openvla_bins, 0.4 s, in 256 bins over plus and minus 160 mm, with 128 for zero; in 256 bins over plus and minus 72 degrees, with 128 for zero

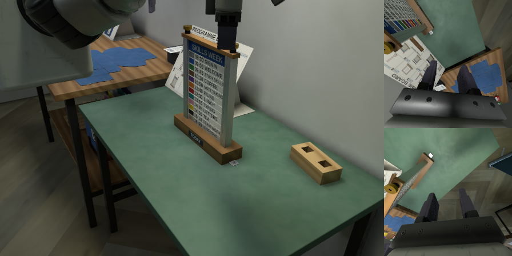R 77 -195 752, -1 87 50, -9 50 -86, 45. L -155 -383 1075, -1 87 50, -98 -10 16, 45. Camera 1337, 1 -87 -50

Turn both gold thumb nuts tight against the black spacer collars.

done
